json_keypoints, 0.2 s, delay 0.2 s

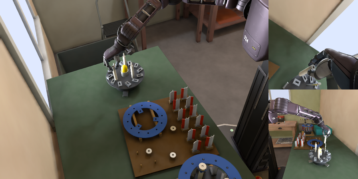R 670 -159 1070, 0 0 -100, 100 -9 0, 7, tips 11 28 104, 20 47 106, 5 48 106, -9 36 47, -18 35 42. Base. Camera 669 730 1853, -6 -68 -73, -98 18 -9
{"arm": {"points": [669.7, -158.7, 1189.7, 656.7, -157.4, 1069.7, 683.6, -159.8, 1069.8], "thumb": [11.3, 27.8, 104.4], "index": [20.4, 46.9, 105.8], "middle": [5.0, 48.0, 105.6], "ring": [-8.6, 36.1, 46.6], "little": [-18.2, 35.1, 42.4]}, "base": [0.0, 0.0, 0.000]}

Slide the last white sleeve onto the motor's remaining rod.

{"arm": {"points": [663.6, -226.5, 1239.1, 653.8, -225.5, 1119.1, 673.7, -227.4, 1119.1], "thumb": [13.3, 37.8, 101.4], "index": [18.6, 39.7, 103.2], "middle": [4.9, 44.6, 104.2], "ring": [-8.7, 36.4, 46.3], "little": [-17.9, 35.1, 42.4]}, "base": [0.0, 0.2, 0.000]}
